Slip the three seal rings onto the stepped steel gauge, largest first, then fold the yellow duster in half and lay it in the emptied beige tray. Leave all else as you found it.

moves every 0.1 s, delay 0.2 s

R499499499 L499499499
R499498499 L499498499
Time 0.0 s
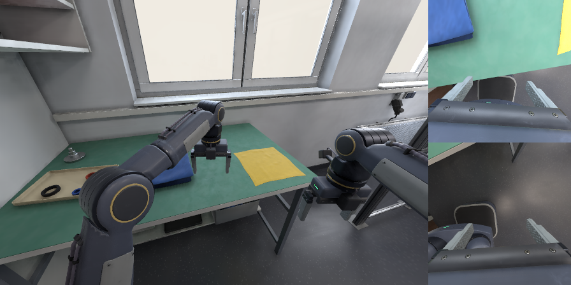C530 R574597314500600500600500501110e577543236 L496595361500600500600500501110e457552295

R499495499e500495501 L499495499e500496500
R499490499e500490500 L499490499e500490500
R500484499e500484500 L499484499e500484500
R500480499e500481500 L500481499e500481500
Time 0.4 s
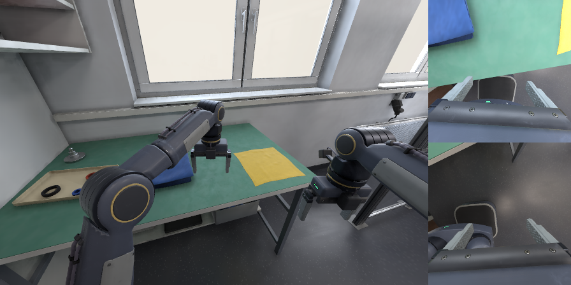C530 R574597314500600500600500501110e577543236 L496594361500600500600500501110e457552295

R499476499e500478501 L500476499e501479501
R499472499e500477501 L499472499e501478501
R499473499e500477501 L499473499e501478501
R499474499e500477501 L499474499e501478501
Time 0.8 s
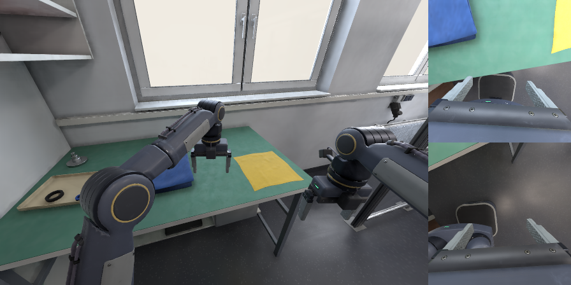C530 R574596314500600500600500501110e577543236 L496594360500600500600500501110e457552295

R499477499e500478501 L500476499e501478501
R499477499e500478501 L499477499e500479500
R499478499e500478501 L499478499e500478500
R499478499e500478501 L499478499e500478500
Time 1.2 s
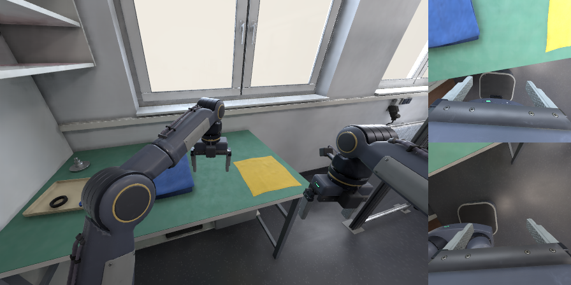C530 R574595314500600500600500501110e577543236 L496593361500600500600500501110e457552295

R500479499e500478500 L500479499e500478500
R500478499e500478500 L500478499e500478501
R499476499e500477500 L499476499e500478501
R499477499e500478501 L499477499e500478500
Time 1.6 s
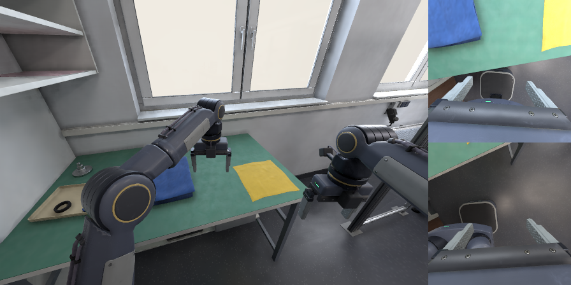C530 R574595314500600500600500501110e577543236 L496593360500600500600500501110e457552295

R499477499e500478501 L499477499e500478500
R499477499e500478501 L499478499e500479500
R499476499e500478501 L499476499e500478501
R499478499e500478500 L499478499e500479500
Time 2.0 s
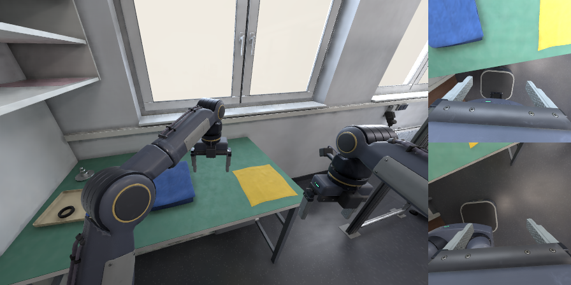C530 R574595314500600500600500501110e577543236 L496593361500600500600500501110e457552295

R499479499e500478500 L499478499e500479500
R499479499e500478500 L499479499e500478500
R499476499e500477500 L499476499e500477500
R499476499e500477500 L499476499e500478500
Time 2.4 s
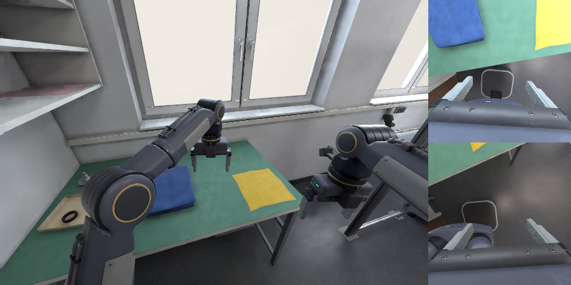C530 R574595314500600500600500501110e577543236 L496593361500600500600500501110e457552295

R500477499e500478500 L499477499e500478500
R500479499e500479500 L499479499e500479500
R499480499e500479500 L499481499e499479500
R499484498e500479500 L499484498e498478500
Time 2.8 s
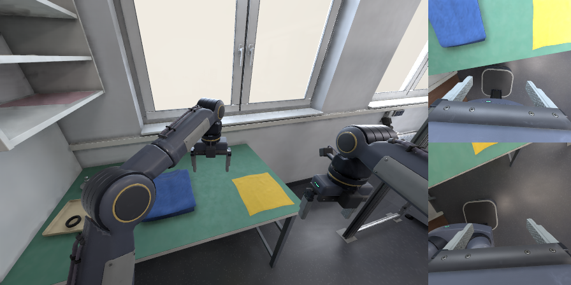C530 R574595314500600500600500501110e577544236 L496593361500600500600500501110e457553295

R499488498e500484500 L499488498e498483500
R499494499 Le500492500
hold
hold
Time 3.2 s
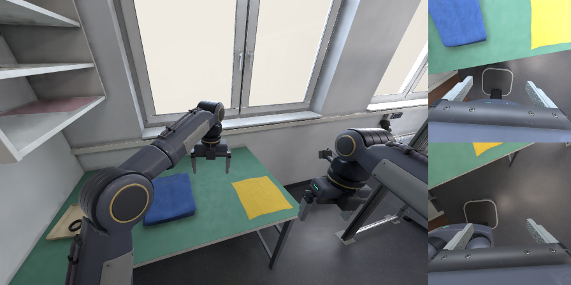C530 R574597314500600500600500501110e577543236 L496595360500600500600500501110e457552295

hold
hold
B503502501
B510505502
B520510503
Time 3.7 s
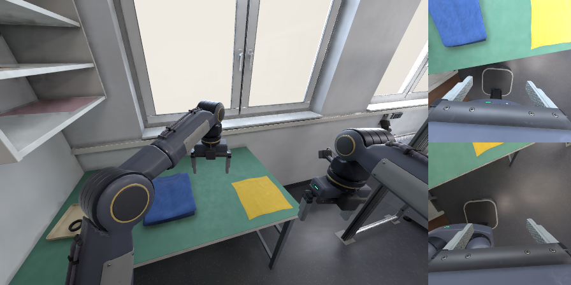C530 R574597314500600500600500501110e577543237 L496595361500600500600500501110e457552295

B530515505
R498499501 B539520507
B547523508
B552526509
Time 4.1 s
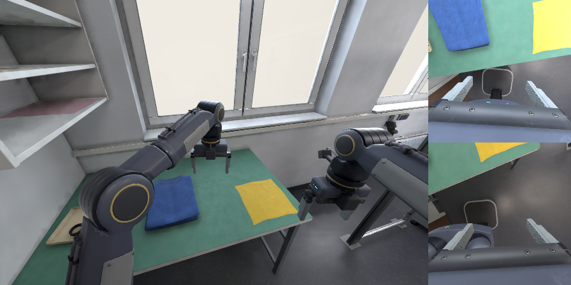C530 R574597315500600500600500501110e578543234 L496595361500600500600500501110e458552293

B557529510
B562531511
B564531511
B565532511
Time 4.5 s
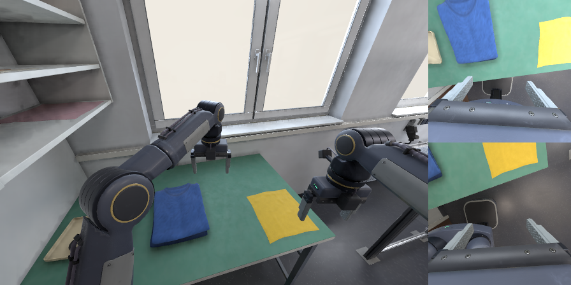C530 R574597315500600500600500501110e577543236 L496595361500600500600500501110e457552295

B562532511
B558530510
B555528510
B548524508
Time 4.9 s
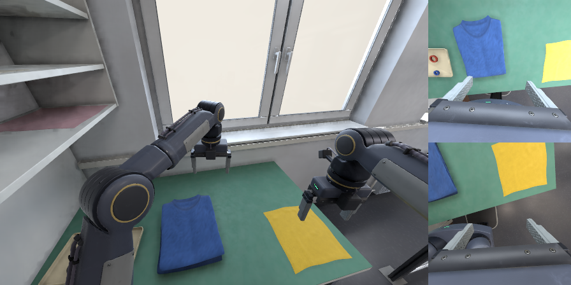C530 R574597314500600500600500501110e577543236 L496595360500600500600500501110e457552294

B543521507
L500499499 B534516506
B524512505
B514507503
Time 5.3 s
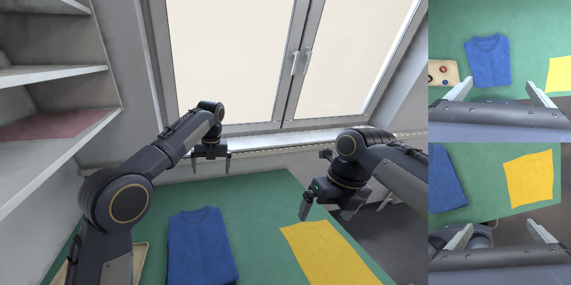C530 R574597314500600500600500501110e578543235 L496595360500600500600500501110e457552293

hold
hold
hold
hold
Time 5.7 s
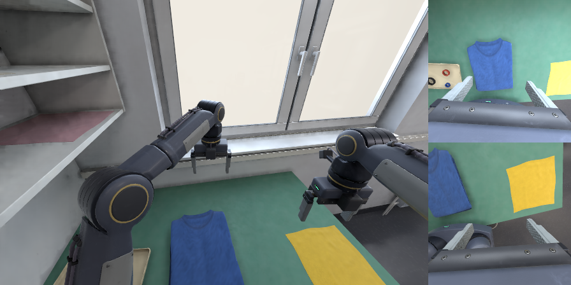C530 R574597314500600500600500501110e577543236 L496594360500600500600500501110e457552294

hold
hold
hold
hold
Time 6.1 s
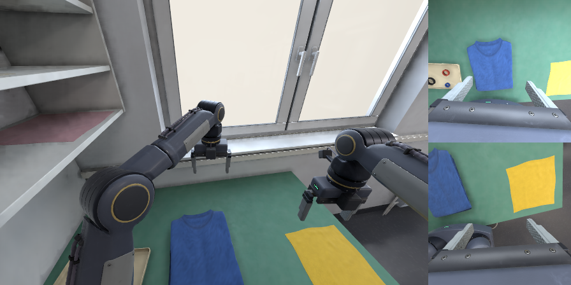C530 R574597314500600500600500501110e577543236 L496595361500600500600500501110e457552295

L498501499
L495506500498501500500
L491514501496501501500
L485524502494502501500e500503505
L479532502493502500500e500503504
L472540501490502500500e498505507
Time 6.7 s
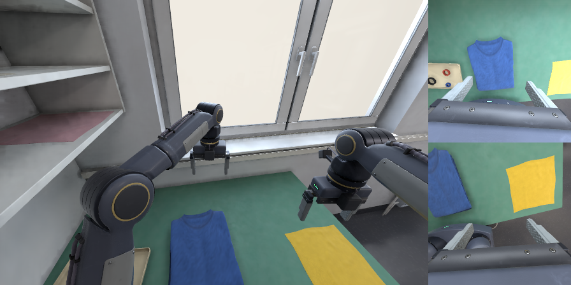C530 R574597314500600500600500501110e577543236 L494599361499600496600501500110e457553296

L465547499488501499500e497508510
L459552496487501498500e496508511
L453556491486499496500e495509512
L446559486486497494500e494510513
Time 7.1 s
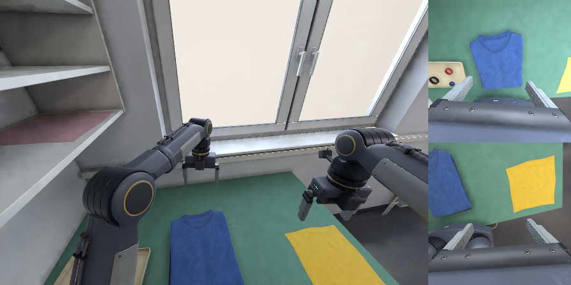C530 R574597314500600500600500501110e577543236 L482616362499598481600500497110e455555299

L442559480487494492500e494511514
L439557475488491491500e493512514
L437554469491488491500e492513515
L435550464494485491500e491514514
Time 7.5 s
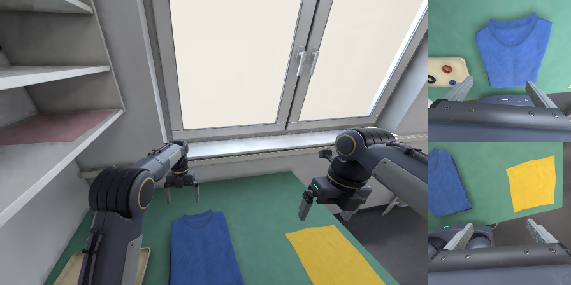C530 R574597314500600500600500501110e577543236 L460641356510592463599490504110e453560305

L434545459497483492500e490515514
L434540455500481495500e489515514
L437532455503481498500e490514513
L438526455506481501500e491515512
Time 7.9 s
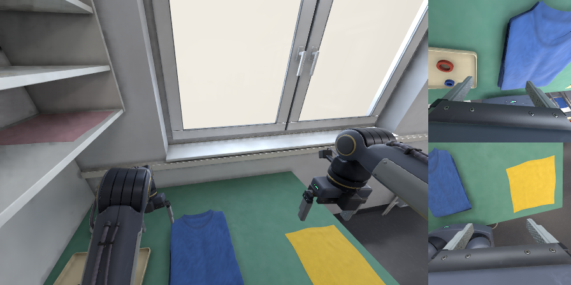C530 R574597314500600500600500501110e577543236 L433661341531586460594479526110e448565311

L440519458509482505500e492515511
L441512461510484509500e494514510
L443505464510487513500e495513510
L447500467509490515500e497513509
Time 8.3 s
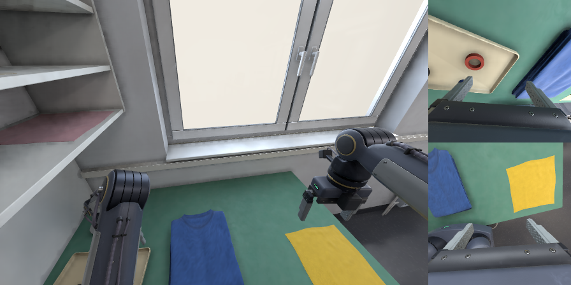C530 R574596314500600500600500501110e577543236 L408671323537590478584477549110e444571315

L450496468508492516500e497512508
L456493471506494515500e497511507
L461490473505495515500e497510506
L468490476503496513500e499509505
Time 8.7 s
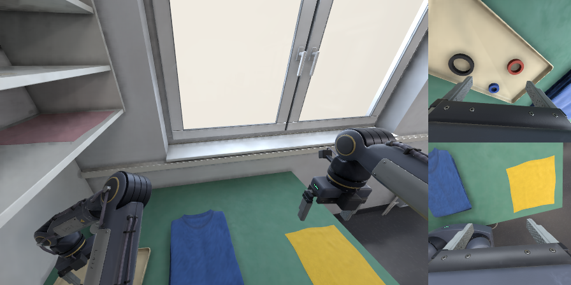C530 R574597314500600500600500501110e577543236 L386671310520598494580487558110e443576319

L476491480502496511500e499507504
L483493485502497508500e499505503
L489495490501499505500e499503502
L496498495500500502500
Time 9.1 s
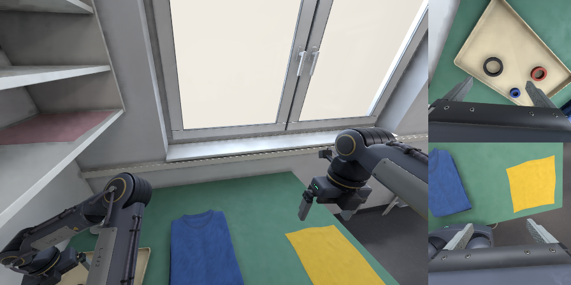C530 R574597314500600500600500501110e577543236 L373667301502600500578499563110e442579320

hold
hold
hold
hold
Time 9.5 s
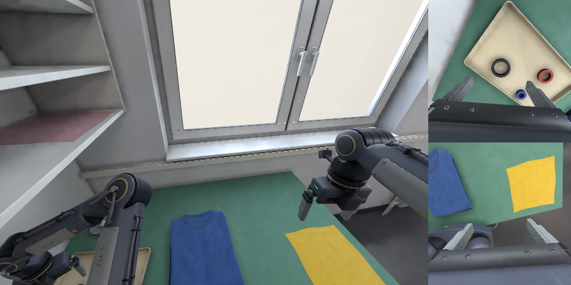C530 R574597314500600500600500501110e577543236 L372667300500600500578500563110e442579320

L500499499
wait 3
L500507499500500500460
L500516500500500500460
L500528501500500500460e493515507
L500536502e491520509
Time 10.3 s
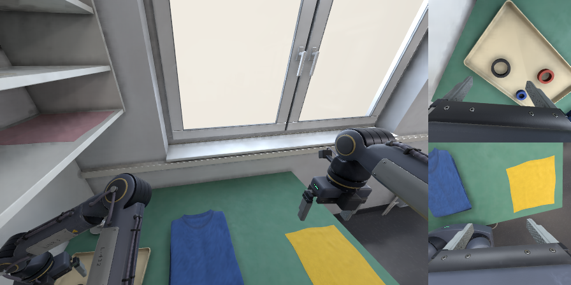C530 R574597314500600500600500501110e577543236 L372670300500600500578500563110e441580321

L500539502500500500464e489521509
L500535501e489519508
L500527500e492515506
L501519500e496511504
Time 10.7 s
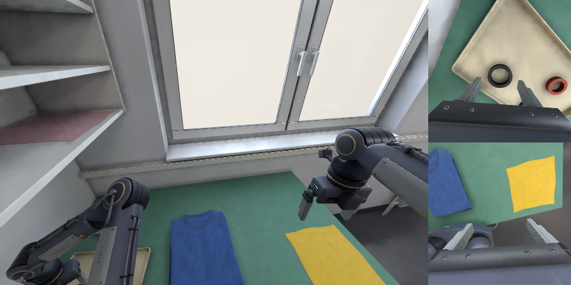C530 R574597314500600500600500501110e578543236 L372687301500600500578500563068e436589324

L501509500
hold
hold
L500499499500500500497
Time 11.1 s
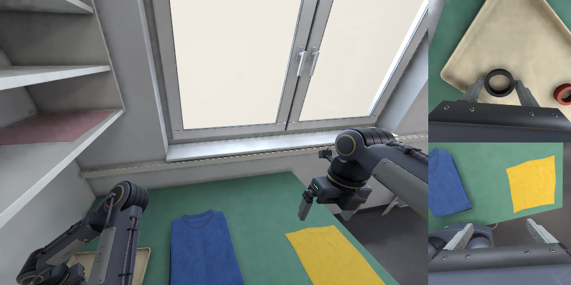C530 R574597314500600500600500501110e577543236 L372690301500600500578500563068e435592325

L500500499500500500496
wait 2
L500499499500500500497
hold
L500499499501500500497
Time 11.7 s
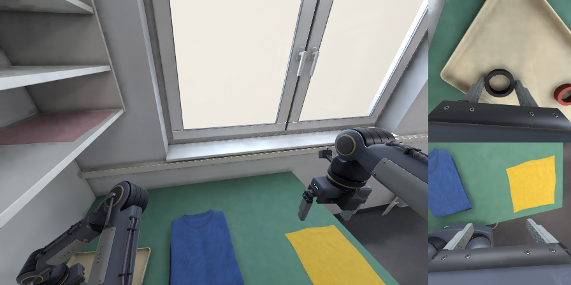C530 R574597314500600500600500501110e578543236 L372690301500600500578500563061e435592325

hold
L500498499500499500500
L500491499500499500497
L500482500500498500500
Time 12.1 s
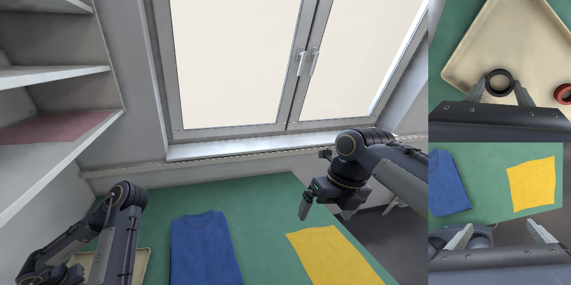C530 R574597314500600500600500501110e578543236 L372690301500600500578500563058e435591325

L500469502500495500500e512485496
L498458507500493500497e516484495
L494458520500490500500
L490467532500488500500
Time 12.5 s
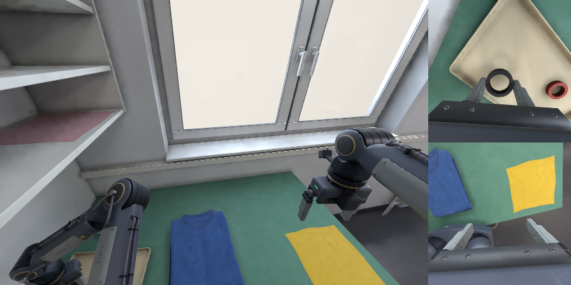C530 R574597314500600500600500501110e578543236 L372678302500600500573500568054e439586323

L487480543500487500497e505507504
L485491549500487500500e499515507
L485499551500487500500e494520508
L485501552500488500500e490520507
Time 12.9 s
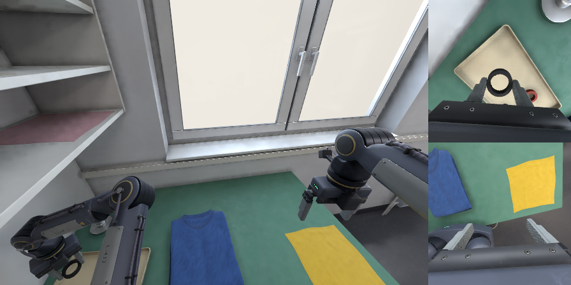C530 R574597314500600500600500501110e577543236 L366669321500600499559501581052e442587324

L485501551501488500500e487520506
L485501551501488500500e483520505
L485501551501487500500e480520503
L485501550501488500500e476520501
